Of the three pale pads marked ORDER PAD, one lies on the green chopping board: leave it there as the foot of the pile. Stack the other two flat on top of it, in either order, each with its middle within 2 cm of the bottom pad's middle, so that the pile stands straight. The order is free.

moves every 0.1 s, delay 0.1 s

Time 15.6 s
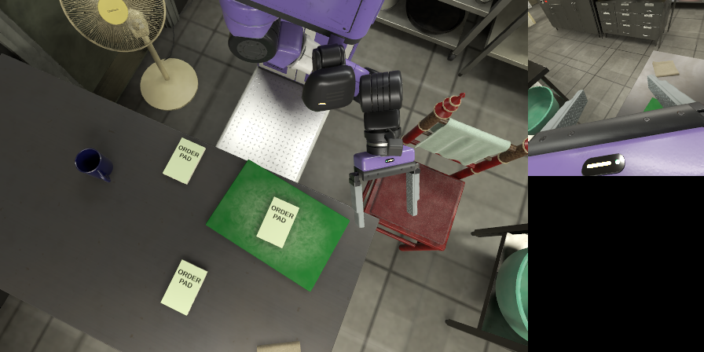C575 R567675273517552417403495477110e577710371

R499499501
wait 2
R499499501e497500502
Re495500503
Re494500504
Re494501505
Re493500505
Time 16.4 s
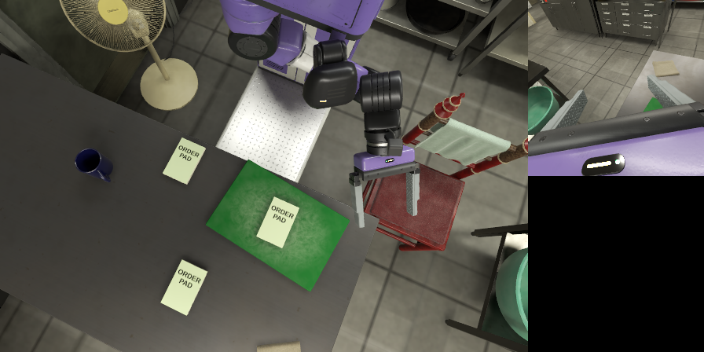C575 R567675273517552417403495477110e575709372

Re491500506
Re490499507
R499500501e488499507
Re487499507
Re486499507
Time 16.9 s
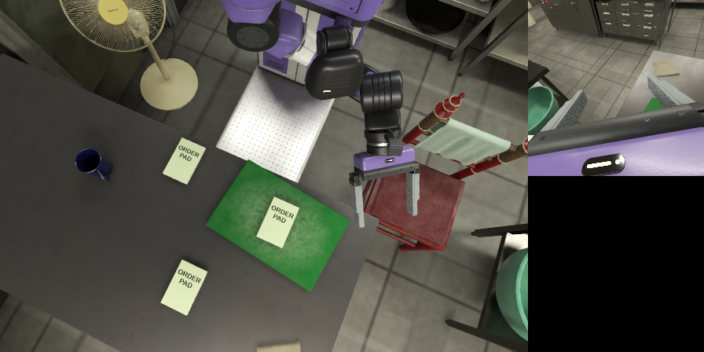C575 R567675273517552417403495477110e569709376

Re486498507
Re486498507
Re486497507
Re485497507
R499498501e484497506
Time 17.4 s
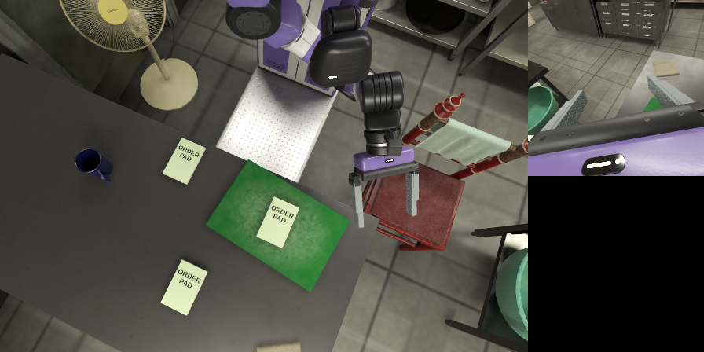C575 R567675273517552417403496477110e561708379

Re483496506
Re482495507
Re483495506
Re486496505
Re489497503
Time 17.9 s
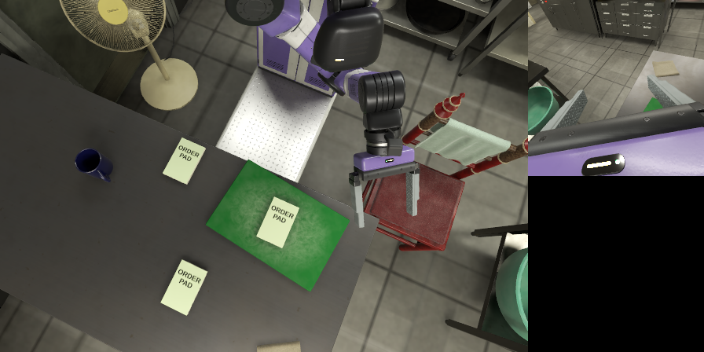C575 R567675273517552417403495477110e552705382

Re491497502
R499498501e493497502
Re496497501
hold
hold
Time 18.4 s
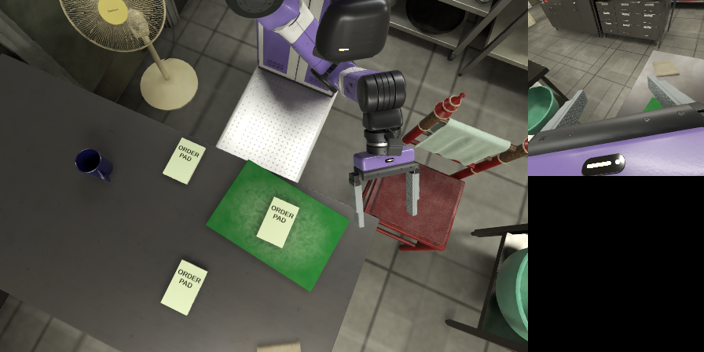C575 R567675273517552417403496477110e549704383

R492503492497503500500
R484510482494507500500
R476517474491510501500
R470521468489512501500
R466523465487513501500
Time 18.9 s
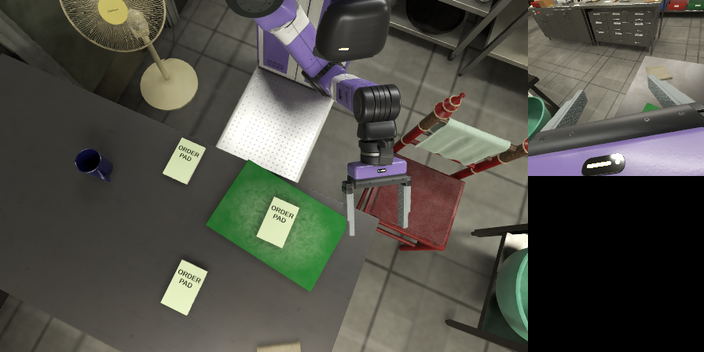C575 R560681263507544410401493489110e537712382

R466523465486513502500
R466523466486512502500e467512498
R464523467485511502500e474508498
R464523468485510502500e479506497
R464523470486509502500
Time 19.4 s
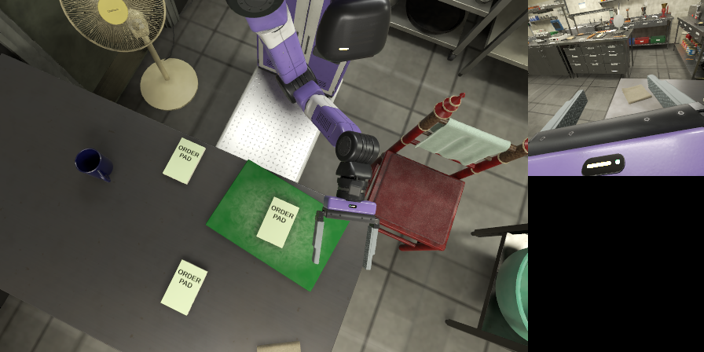C575 R542694244484519403401491514110e521718380

R464521474486508503500
R465518477487507503500
R467516480489505503500
R469513481490504503500
R469508477491504503500
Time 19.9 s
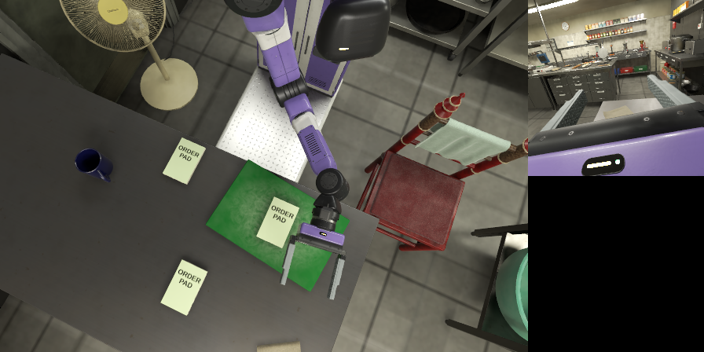C575 R522706229471494405405492530110e518718375

R470502471492503502500
R468498466495501502500
R465497462498499502500
R462500463501498502500
R459506468504498501500
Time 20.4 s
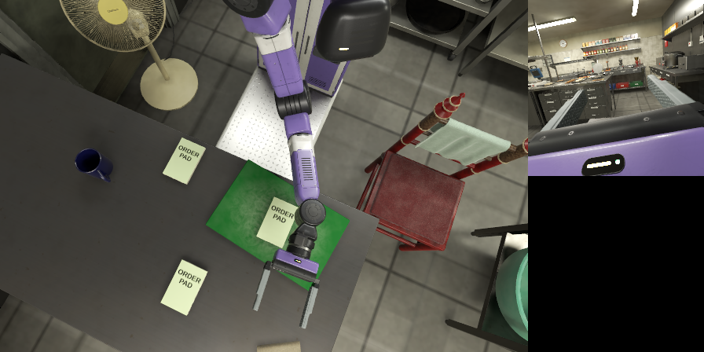C575 R506707211469486406406490532110e521714359

R457511476507498499500
R457514484508499498500
R465516495508500497500
R471519505508501496500e540477484
R473522512509502495500e544471482
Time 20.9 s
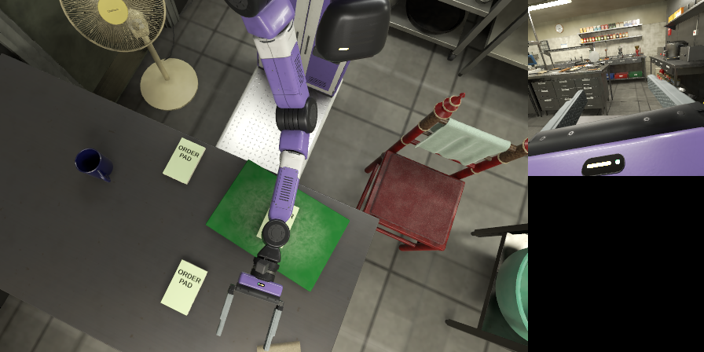C575 R484716202471500404405489529110e530706348

R468524517511503494500e539468478
R465525524514503493500e535462472
R462526529516504492500
R462525532516504491500
R463523534517504490500
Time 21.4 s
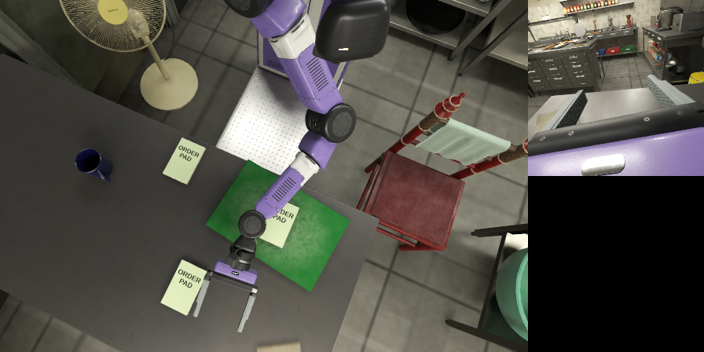C575 R468729213467525409405492532110e546688334

R464521536517504490500
R465520536517504490500
R465519535517504490500
R468517534516503491500
R474513529513503492500
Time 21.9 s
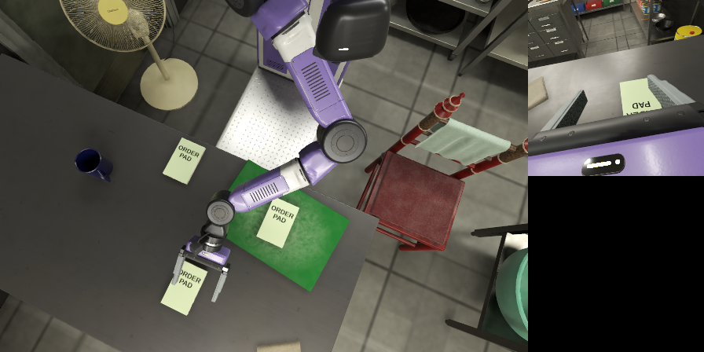C575 R449741231469556423407499537110e541671315

R481509522510502494500
R490503512506501497500
R495500505
hold
hold
